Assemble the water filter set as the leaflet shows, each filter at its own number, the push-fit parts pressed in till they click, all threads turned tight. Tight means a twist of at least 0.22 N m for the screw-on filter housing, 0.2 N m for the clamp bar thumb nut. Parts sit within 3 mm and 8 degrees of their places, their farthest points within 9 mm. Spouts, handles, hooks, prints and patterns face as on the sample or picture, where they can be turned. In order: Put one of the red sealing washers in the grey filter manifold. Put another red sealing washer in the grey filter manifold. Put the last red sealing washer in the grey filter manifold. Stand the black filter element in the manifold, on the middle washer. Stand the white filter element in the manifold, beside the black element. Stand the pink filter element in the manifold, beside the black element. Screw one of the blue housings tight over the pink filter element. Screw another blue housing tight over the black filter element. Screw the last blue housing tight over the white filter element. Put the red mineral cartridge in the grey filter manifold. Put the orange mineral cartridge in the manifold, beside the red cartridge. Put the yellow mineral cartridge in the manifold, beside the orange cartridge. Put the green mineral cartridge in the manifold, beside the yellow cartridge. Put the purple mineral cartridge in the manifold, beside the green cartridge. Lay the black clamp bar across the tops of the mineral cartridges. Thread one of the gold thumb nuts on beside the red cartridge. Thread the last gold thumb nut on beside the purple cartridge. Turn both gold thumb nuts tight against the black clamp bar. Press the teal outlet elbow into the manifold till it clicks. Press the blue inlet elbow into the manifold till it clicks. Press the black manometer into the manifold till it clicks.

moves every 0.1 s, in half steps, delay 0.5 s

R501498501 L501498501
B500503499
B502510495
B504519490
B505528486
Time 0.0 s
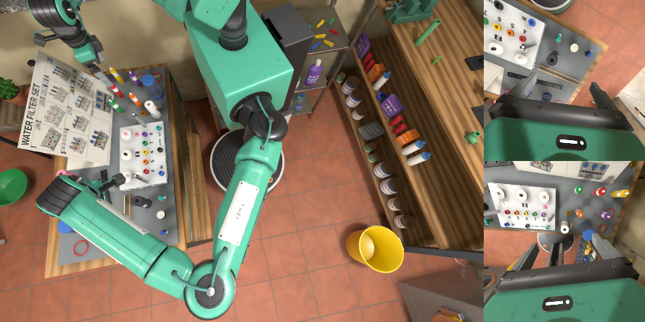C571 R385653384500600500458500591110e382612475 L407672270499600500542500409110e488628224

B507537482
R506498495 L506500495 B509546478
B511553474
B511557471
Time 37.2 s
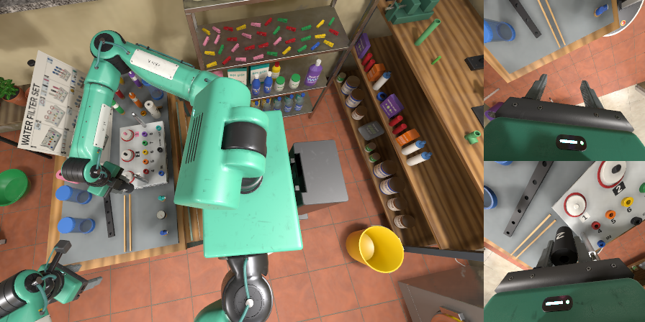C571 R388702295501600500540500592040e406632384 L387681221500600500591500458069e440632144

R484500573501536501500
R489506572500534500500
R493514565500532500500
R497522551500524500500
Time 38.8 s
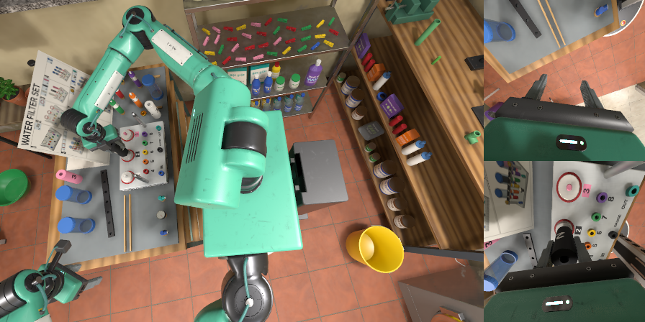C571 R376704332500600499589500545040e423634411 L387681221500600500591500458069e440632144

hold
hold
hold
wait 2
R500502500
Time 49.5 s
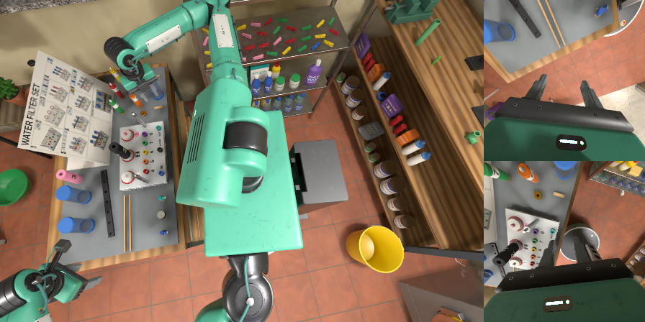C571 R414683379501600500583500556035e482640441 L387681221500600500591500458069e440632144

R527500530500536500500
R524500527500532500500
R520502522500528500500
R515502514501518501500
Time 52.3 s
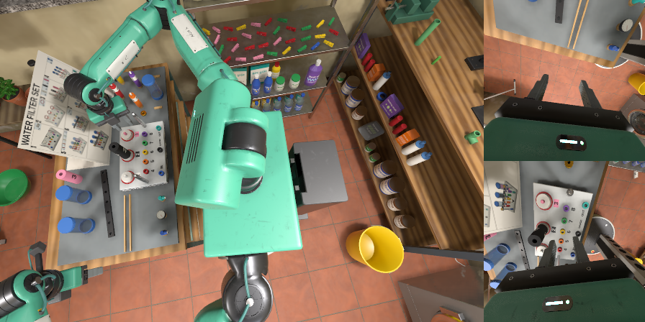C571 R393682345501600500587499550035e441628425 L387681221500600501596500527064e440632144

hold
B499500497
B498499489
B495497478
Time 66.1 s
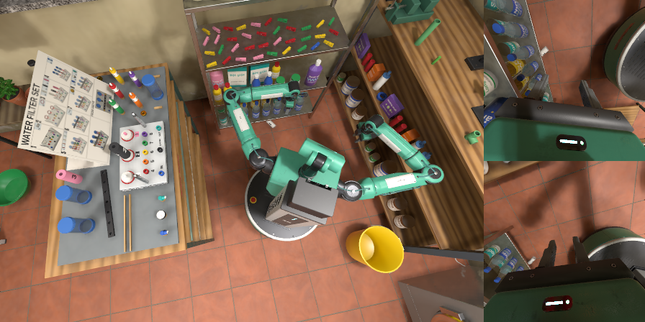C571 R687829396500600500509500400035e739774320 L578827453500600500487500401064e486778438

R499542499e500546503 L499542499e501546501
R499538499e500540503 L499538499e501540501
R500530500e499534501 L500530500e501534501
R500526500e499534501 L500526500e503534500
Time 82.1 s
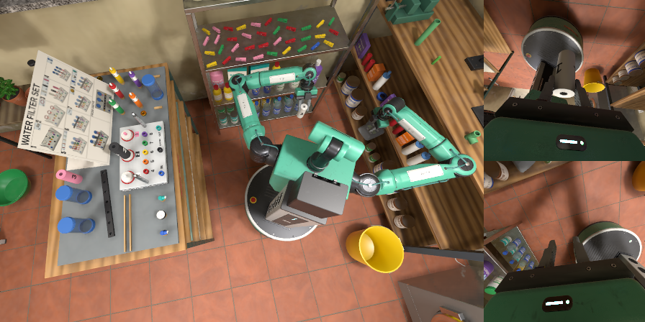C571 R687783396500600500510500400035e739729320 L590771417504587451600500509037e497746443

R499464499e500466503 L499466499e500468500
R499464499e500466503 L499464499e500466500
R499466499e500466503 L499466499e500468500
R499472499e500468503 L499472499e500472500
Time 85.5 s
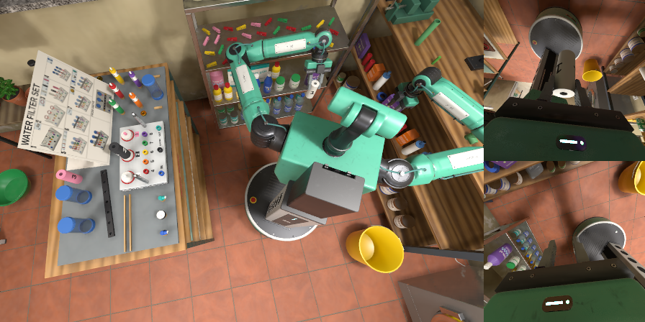C571 R687735396500600500510500400035e739682320 L590723418504587451600500509037e497699443

R499454499e500456503 L499454496e503456500
R499452499e500456503 L497452497e503456500
R497456497e500458503 L499456499e501458501
R499460499e500460503 L499460499e501460501
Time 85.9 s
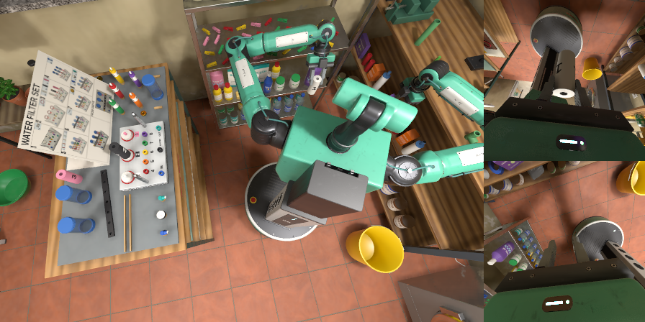C571 R687725396500600500510500400035e739671320 L590713418504587451600500509037e497689443

R499458499e500460503 L499458499e503462500
R499454499e498458504 L497454500e503460500
R499460499e498462504 L499460499e501464499
R499464499e500466506 L497464497e501468501
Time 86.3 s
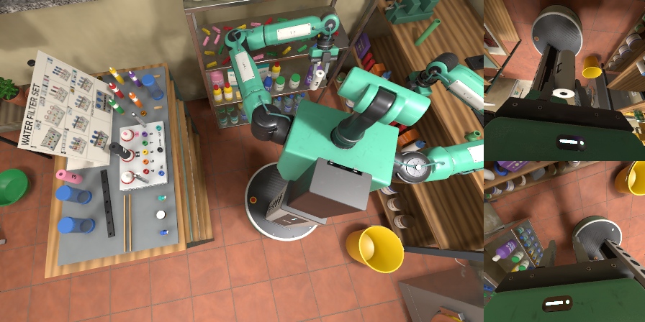C571 R687716396500600500510500400035e739662320 L590704417504587451600500509037e497679443

R499458499e500462506 L499460499e503462500
R499454499e500456503 L499454499e501456501
R497456497e498458504 L499456499e501458501
R497462497e498464504 L497462497e501464501
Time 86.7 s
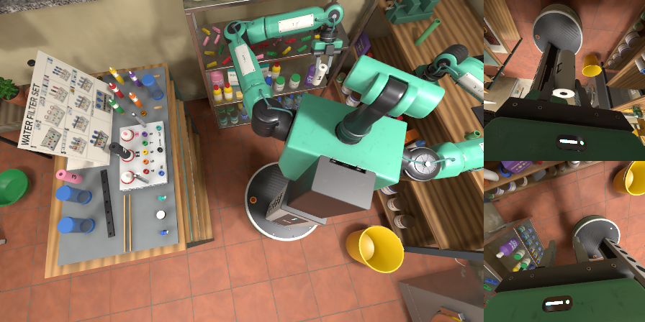C571 R687708396500600500510500400035e739655320 L590696418504587451600500509037e497672443

R499466499e500468506 L497466500e503470500
R499462499e500464506 L497460500e503466500
R499454499e500456506 L499454499e503456500
R497454497e498454504 L499456496e501456501
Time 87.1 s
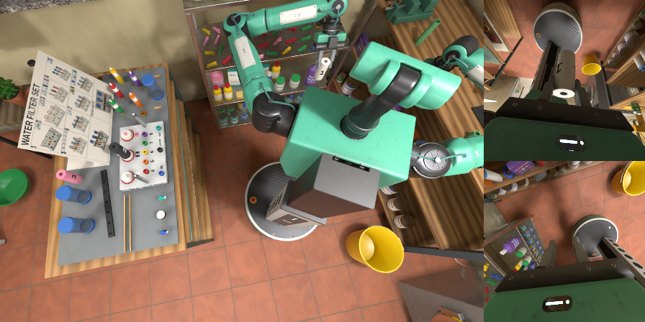C571 R687700396500600500510500400035e739646320 L590688418504587451600500509037e497664443

R497462497e498462504 L497462497e501464501
R497468500e500470506 L497468500e500470500
R497476500e500470506 L497476500e500474500
R499484499e501480504 L499486499e501484501
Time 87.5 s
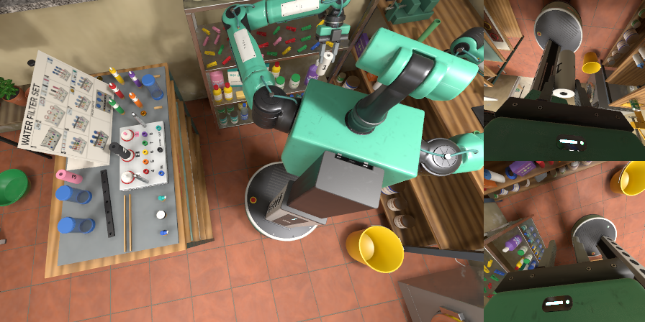C571 R687692396500600500510500400035e739639320 L590680418504587451600500509037e497656443

Re500492503 Le503494500
hold
hold
hold
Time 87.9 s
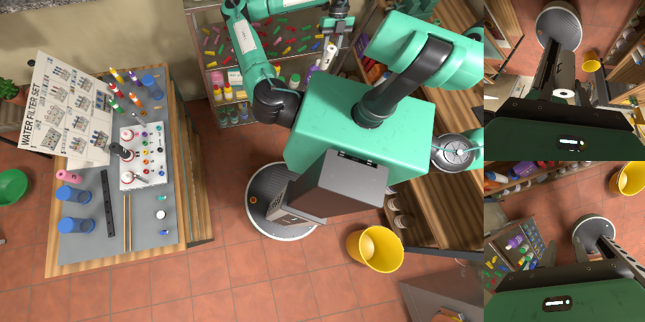C571 R687683396500600500510500400035e739628320 L590671418504587451600500509037e497646443

L497496497
hold
B500501503
B499502510
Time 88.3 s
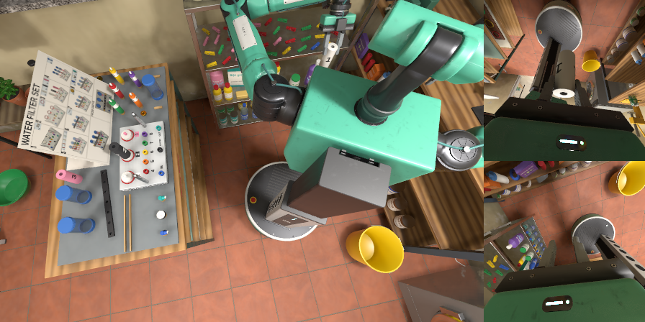C571 R687682396500600500510500400035e739627320 L590670418504587451600500509037e497645442

B498504519
B498506527
B498508535
B497509543
B496511550
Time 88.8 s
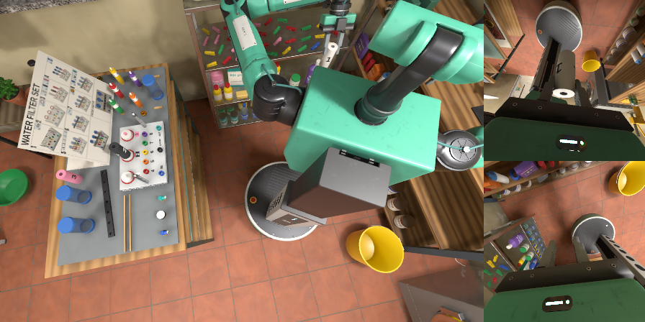C571 R687682396500600500510500400035e739627320 L590670417504587451600500509037e496645442

B495512556
B494513562
B494514567
B494516572
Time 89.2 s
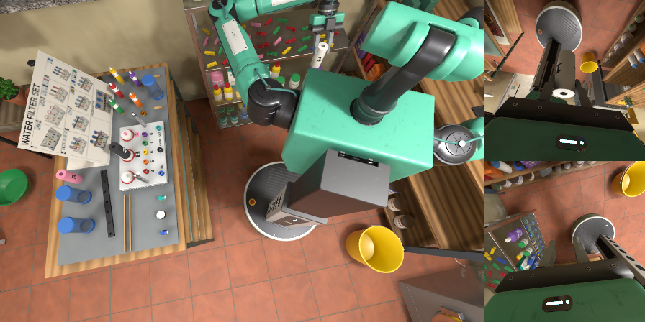C571 R677682405500600500518500402035e735627333 L579670418508587452599500517037e484645436

B494516575
B493517578
B493518582
B492518582
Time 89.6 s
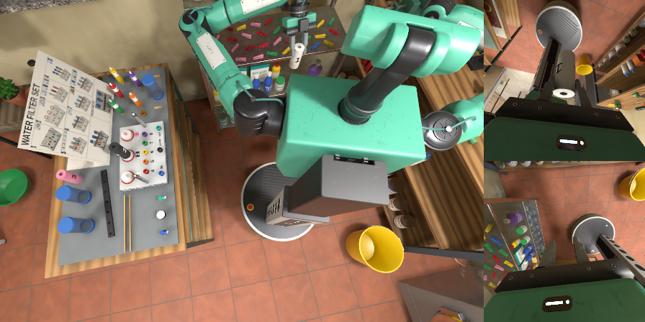C571 R654682420500600500533500406035e723627358 L555670417516587454595500533037e459645418

B492517582
B492517583
B493517581
B493517579
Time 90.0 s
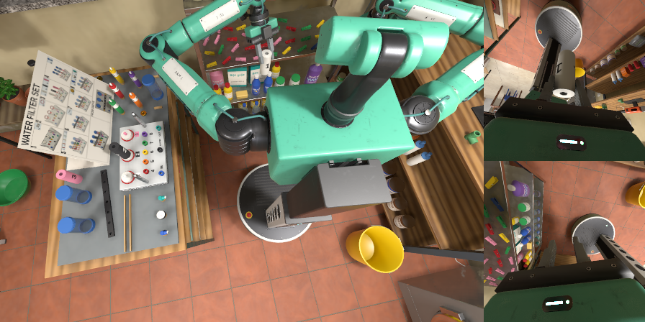C571 R615682435500600499557500418035e693627397 L519670407527587459583500556037e422645379

B494516576
B494516573
B494515569
B494513563
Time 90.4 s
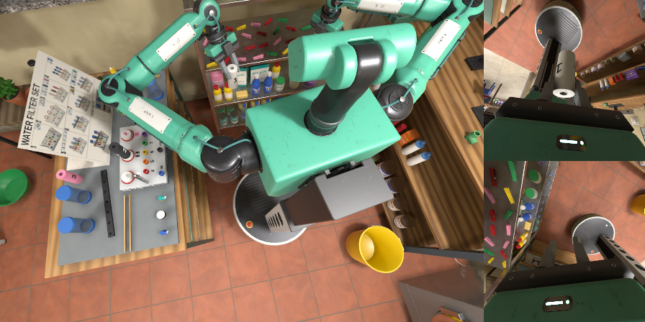C571 R574682439500600500575500434035e659627422 L488670388537587467566500575037e402645337

B495512557
B496511551
B497510544
B497508538
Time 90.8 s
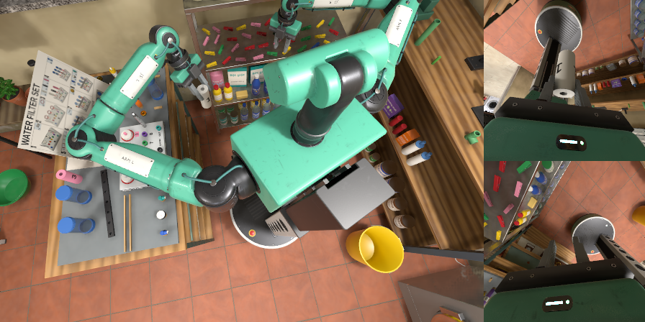C571 R536682435500600500588500453035e624627437 L464670365543587477548500588037e392645297

B498506530
B498505522
B499503513
B500501506
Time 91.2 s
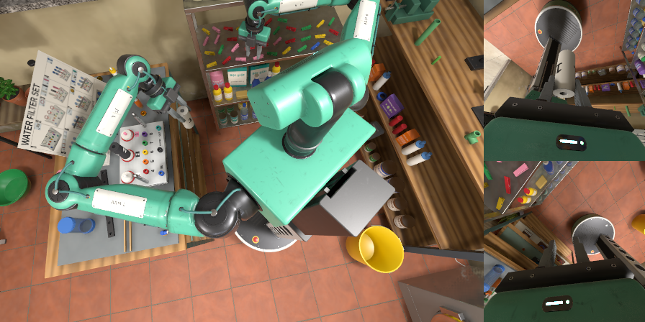C571 R513682426500600500594500467035e604627442 L452670347546587483534500594037e391645274

B501501507
B503502515
B505503527
B508504539
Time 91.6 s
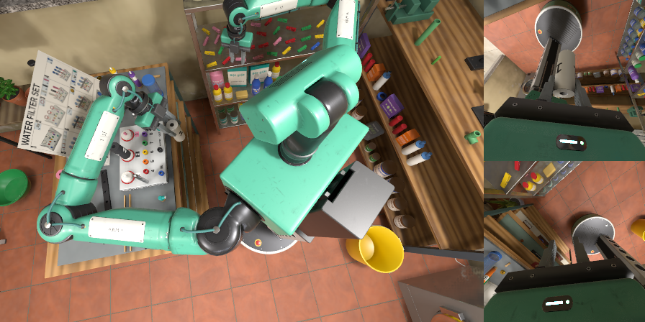C571 R498682420500600500597500476035e588627444 L446670335548587488525500597037e392645256

B510506549
B511508557
B512509565
B513509571
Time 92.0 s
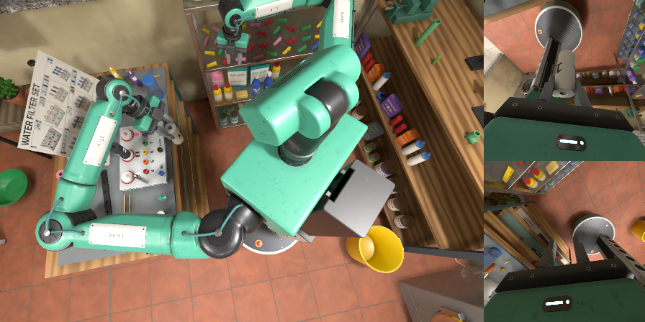C571 R493682418500600500598500480035e578627446 L444670332548587490521500598037e392645248

B514509576
B514510577
B515510579
B515510577
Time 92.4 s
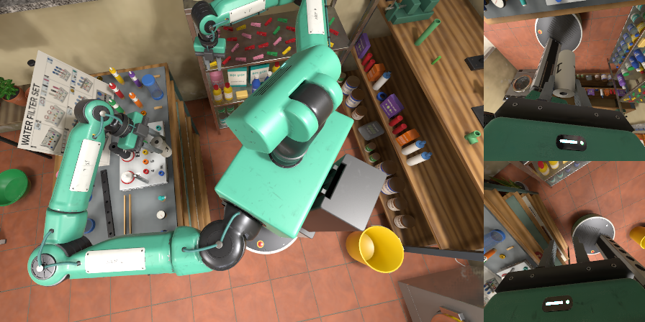C571 R471682411500600500600500493035e555627449 L434670318549587496508500600037e394645231

B514510574
B513509570
B512508564
B511507556
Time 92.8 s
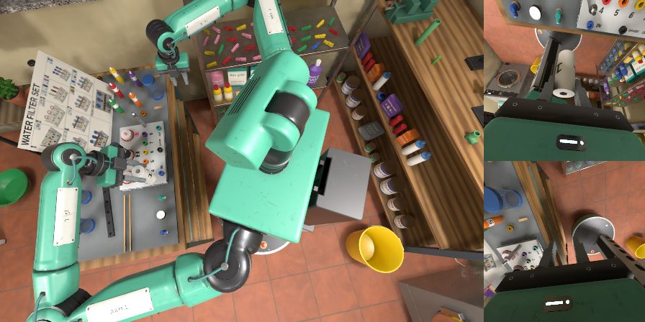C571 R438682391500600500599500515035e511627448 L422670293548587507485500599037e403645199

B509506548
B507504537
B505503526
B503502515
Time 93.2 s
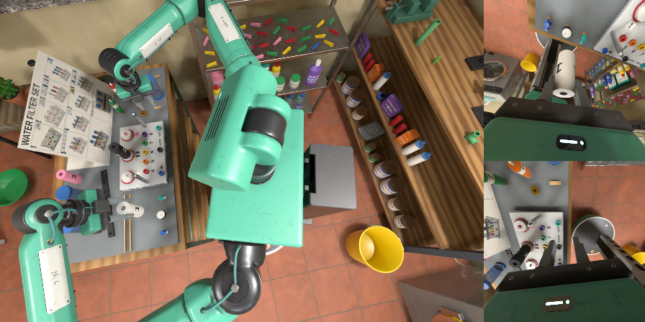C571 R407682361501600500592500539035e460627433 L416670262545587519461500592037e423645164

hold
hold
hold
hold
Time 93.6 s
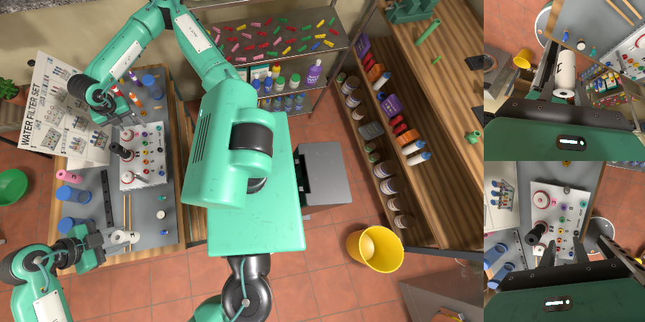C571 R395682344500600500586500550035e443627424 L416670247543587525450500587037e433645153

hold
hold
hold
hold
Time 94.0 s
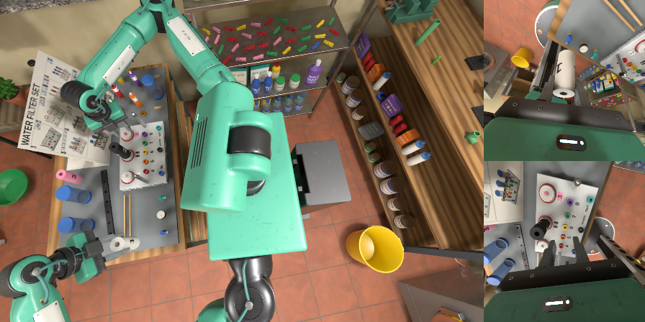C571 R393682341500600500585500553035e438627421 L417670244542587525448500585037e435645150

R494496508500504500500 L495500515
R479494519500508500500 L485504532
R461492534500514500500 L473510554500502500500
R446492548500520500500 L462516571
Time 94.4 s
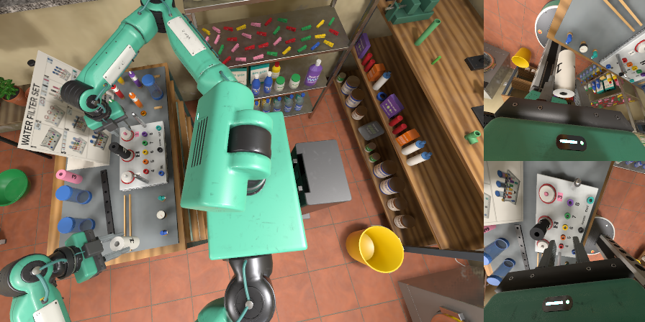C571 R393682341500600500585500553035e438627421 L417670244542587525448500586037e435645150

R436492557501524501500 L457522584
R431492561501526501500 L453524589501502501500
R433494560501526501500 L454526586
R431496558501526501500e492496494 L454528586501502501500
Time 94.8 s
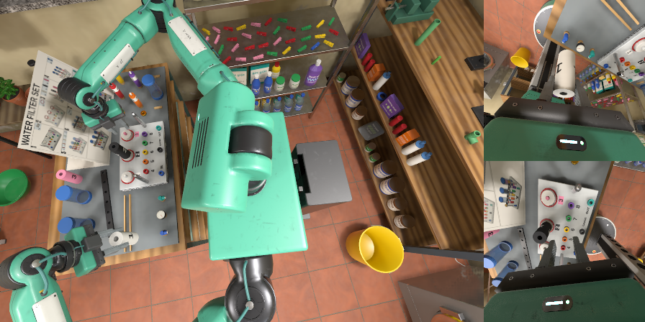C571 R390681343501600500587500549035e439628422 L414671249542587525448500586037e433645153

R431496558501526501500 L455530585
R434498555501526501500 L455530585501502501500
R445500549501522501500 L455532585
R454500541501518501500 L455536585501502501500
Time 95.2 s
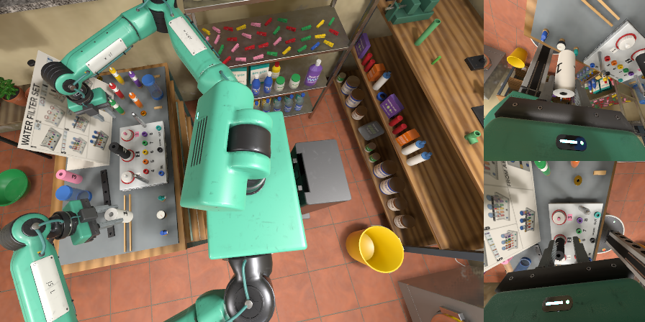C571 R373680358501600500595499530035e439629422 L403677270543587525450500587037e419647173

R470500527501512501500 L455540579
R484500512501506501500 L459544574
R494500502 L469544559501500501500
R501498499 L477542544
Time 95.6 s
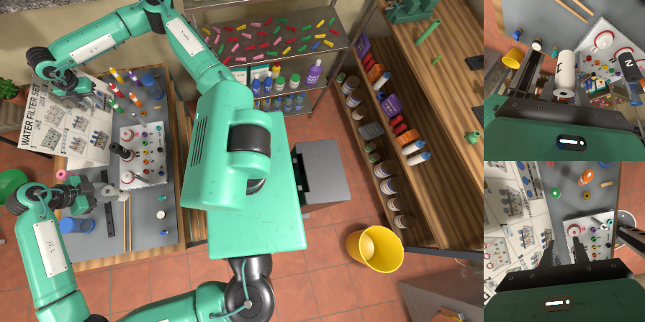C571 R360680369501600500599499513035e437628421 L394683286543587524451500587037e414649188

L487532522
R504496496500502500500 L497522508501500501500
hold
L501500499
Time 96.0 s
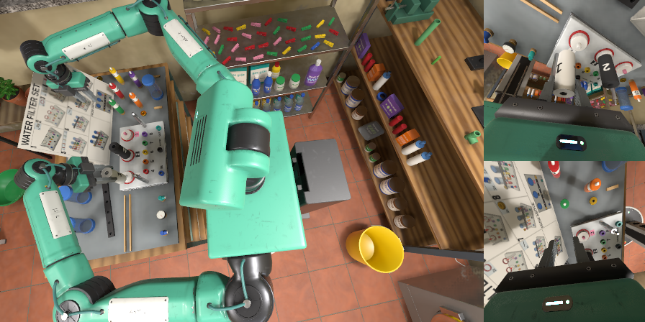C571 R354681374500600500600500506035e435629419 L383693305544587524452500588037e410652213

R501498499 L503498497
hold
hold
hold
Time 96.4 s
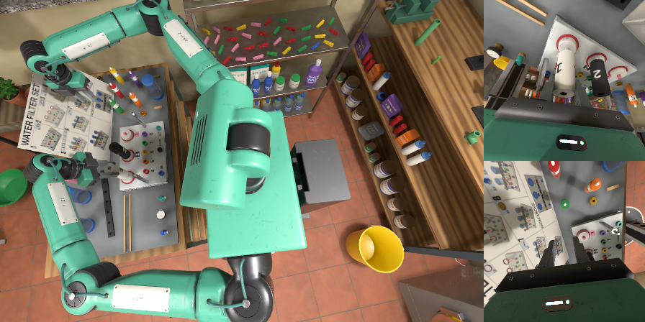C571 R354681374500600500600500505035e435629419 L381699308544587524452499588037e410655217

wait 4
L503496497
hold
hold
hold
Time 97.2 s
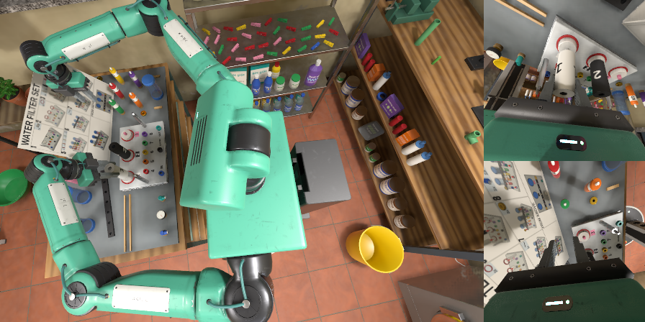C571 R354681374500600500600500505035e435629419 L381699308543587525452499588037e410655217

L503502495
L503508495
L503512495
L503514497
L501518499
L503520500
L503514497
hold
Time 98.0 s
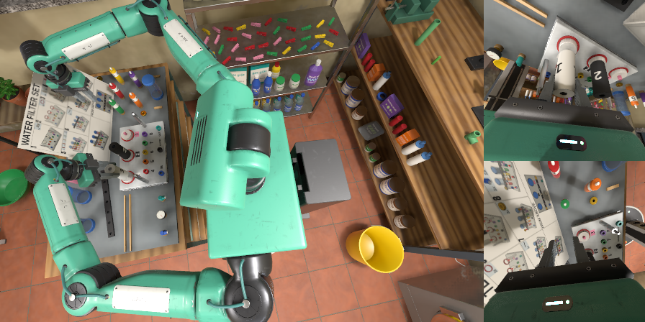C571 R354681374500600500600500505035e435629419 L381700308543587525452499588037e410655217

hold
hold
L504498499500500500513
hold
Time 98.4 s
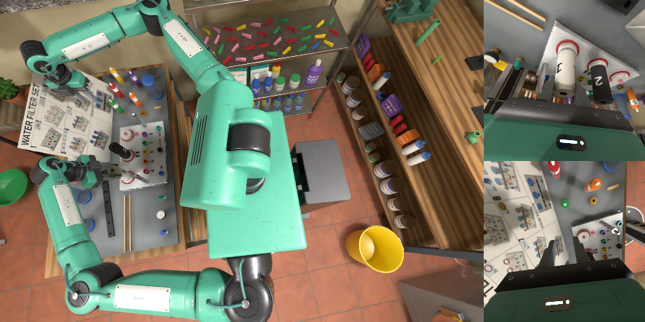C571 R354681374500600500600500505035e435629419 L381704308543587525452499588037e411658217

L503498497
hold
R499492490 L503486497
R492480473501498501500 L501466499
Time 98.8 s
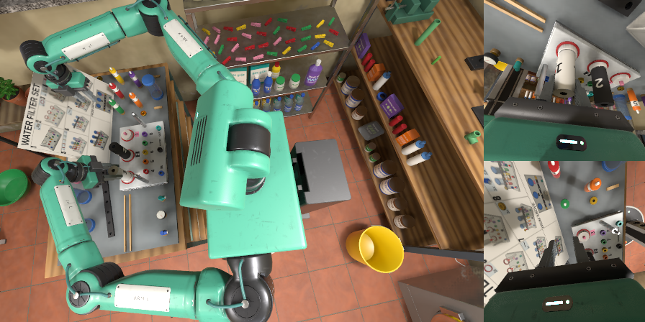C571 R354681374500600500600500505035e435629419 L381705308543587525452499588039e411658217

R480466451504496502500 L503446497
R470454430506496500500e449470446 L503434495
R463448416506496500500 L507432483498502504500
R460448410506496500500 L515444468497504505500
R459450408507494502514 L523456450495506510500
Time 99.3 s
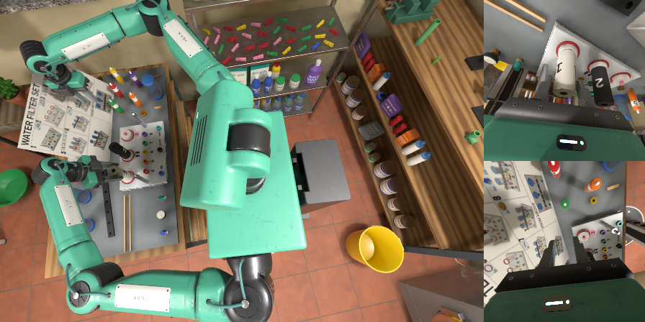C571 R353680374500600500600500505035e434629418 L382704308544587525452499588050e411657217

R459454405507494502500 L531466427493508514500
R458458404507496502500 L538472410492512518500
R458462404507496502500 L540478400492512518500
R458470404507494502500 L543482398490512519500
